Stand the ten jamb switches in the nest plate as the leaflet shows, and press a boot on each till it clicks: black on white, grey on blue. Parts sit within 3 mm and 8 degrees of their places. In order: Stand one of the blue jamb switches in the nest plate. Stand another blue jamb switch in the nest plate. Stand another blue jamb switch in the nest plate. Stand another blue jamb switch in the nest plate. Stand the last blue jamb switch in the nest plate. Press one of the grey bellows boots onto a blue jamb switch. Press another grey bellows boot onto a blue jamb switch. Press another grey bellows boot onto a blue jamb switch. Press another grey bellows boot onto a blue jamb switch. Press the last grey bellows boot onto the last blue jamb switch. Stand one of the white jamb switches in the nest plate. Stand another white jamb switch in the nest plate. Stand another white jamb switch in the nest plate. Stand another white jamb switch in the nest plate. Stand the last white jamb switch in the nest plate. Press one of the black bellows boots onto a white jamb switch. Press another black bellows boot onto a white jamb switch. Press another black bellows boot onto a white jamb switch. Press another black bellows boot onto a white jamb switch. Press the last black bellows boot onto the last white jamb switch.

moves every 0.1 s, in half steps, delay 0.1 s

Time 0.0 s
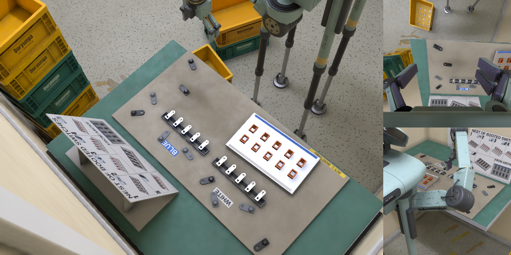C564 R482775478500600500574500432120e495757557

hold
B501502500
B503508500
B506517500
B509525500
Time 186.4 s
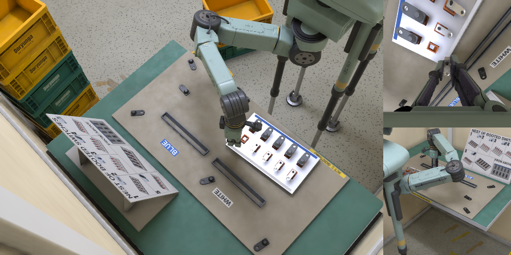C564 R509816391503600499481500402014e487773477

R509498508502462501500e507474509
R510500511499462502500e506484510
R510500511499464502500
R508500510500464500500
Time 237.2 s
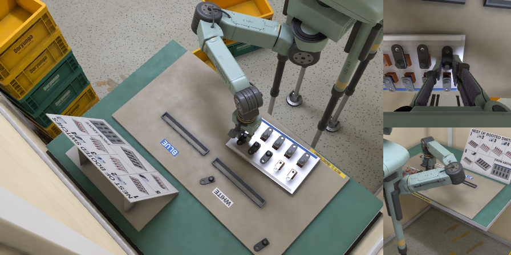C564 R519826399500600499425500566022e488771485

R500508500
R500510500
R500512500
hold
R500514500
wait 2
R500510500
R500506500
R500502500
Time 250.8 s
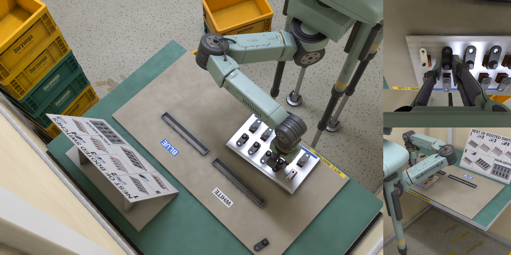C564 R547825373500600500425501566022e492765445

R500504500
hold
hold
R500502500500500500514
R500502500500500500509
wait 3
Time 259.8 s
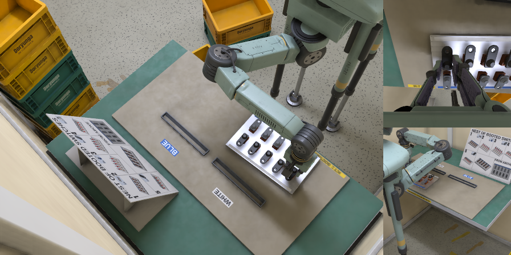C564 R557823365500600500424500565022e498763433

R500508500
R500506500
R500504500
hold
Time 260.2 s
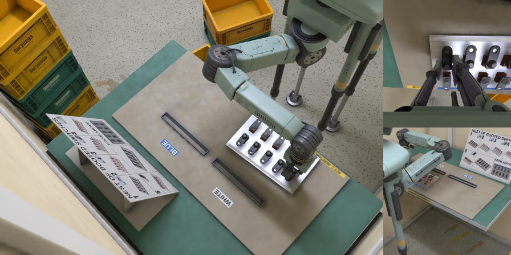C564 R557824365500600500424500565022e498764433

hold
R500502500
hold
R502504501
R502504501
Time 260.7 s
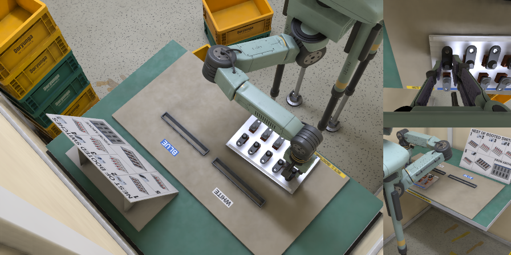C564 R557825365500600500424500565022e498764433

R500506500
R500506500
R500506500
R500508500
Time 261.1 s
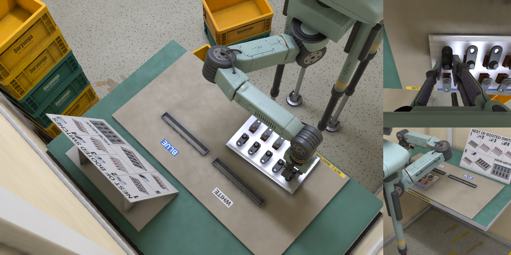C564 R558826365500600500424500565022e498764433

R500510500
R501512498
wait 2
R500508500
R500502500
R500498500
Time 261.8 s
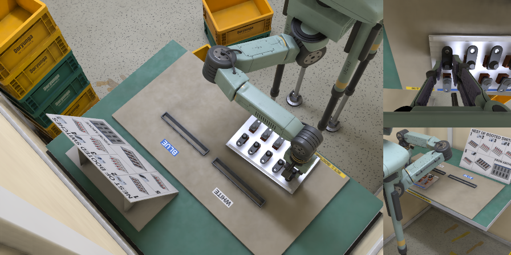C564 R558826365500600500424500565022e498764432

R500496500
R500494500
R499494502
hold
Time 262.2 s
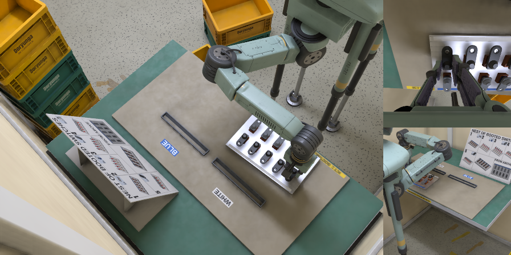C564 R558825365500600500424500565022e498764433

R502498501
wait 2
R500502500
R500504500
R500506500
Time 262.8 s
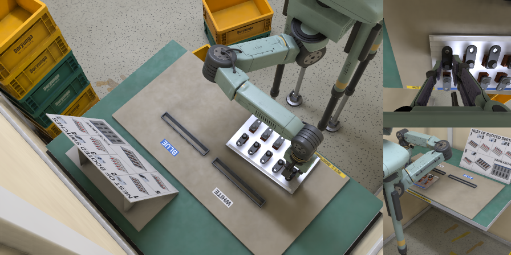C564 R558825365500600500424500565022e498763433

R500506500
R500504500
hold
hold
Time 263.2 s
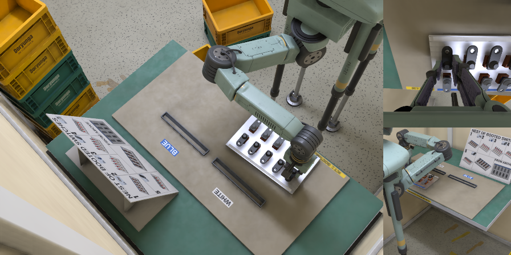C564 R558826365500600500424500565022e498764433

R500502500500500500514
R500502500500500500509
hold
hold
hold
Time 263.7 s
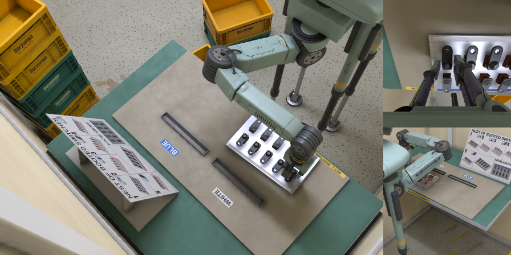C564 R558826365500600500424500565032e498764433

hold
hold
R500490500
R500480500
R500466500
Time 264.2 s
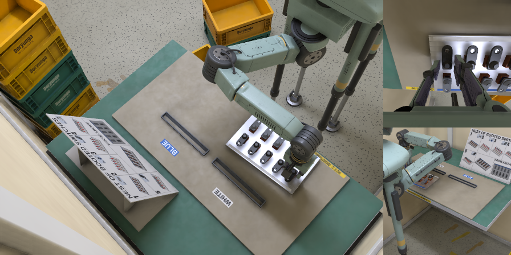C564 R558825365500600500424500565031e498764433

R500456504500500500540
R497454521500500500540e494494518
R490458541500500500540e479518527
R485470561500500500540e472522544
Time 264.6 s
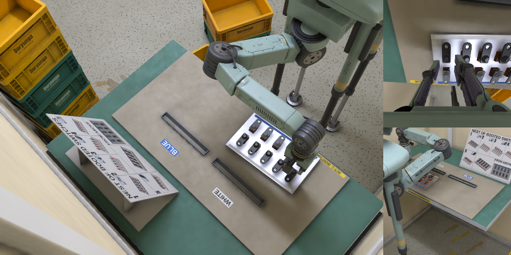C564 R557817367500600500424500565037e498761435

R481482572500500500536e474510559
R480486577e476502567
R479486574e479502567
R482488561e487500557
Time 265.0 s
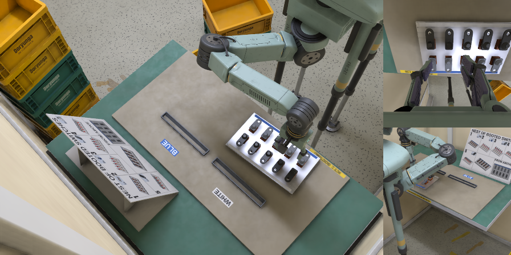C564 R554811381500600499424501565070e492764447

R485492549e495490555
R490494536e499488541
R493496524
R496500511
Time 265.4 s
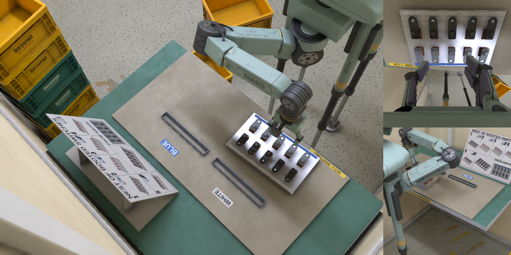C564 R551809392500600499424501565080e490762459

hold
R499500502
hold
R500500500
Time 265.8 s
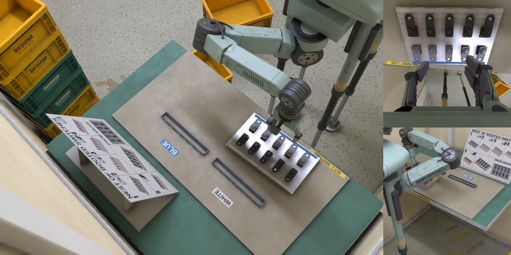C564 R550809394500600499424500565080e490763460

hold
hold
hold
hold
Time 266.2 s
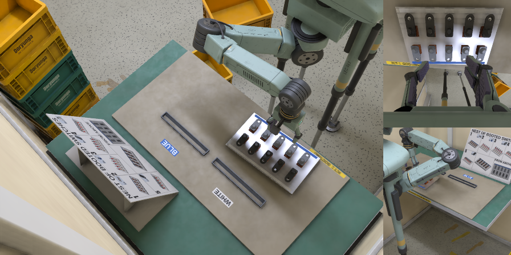C564 R550809394500600500424500565080e490763460

hold
hold
hold
hold
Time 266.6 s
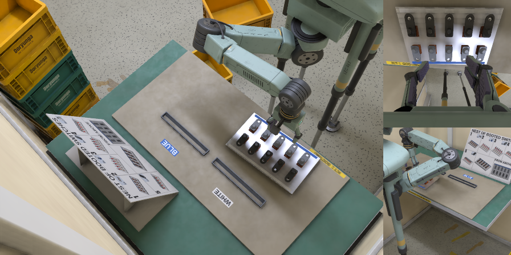C564 R550809394500600500424500565080e490763460

done
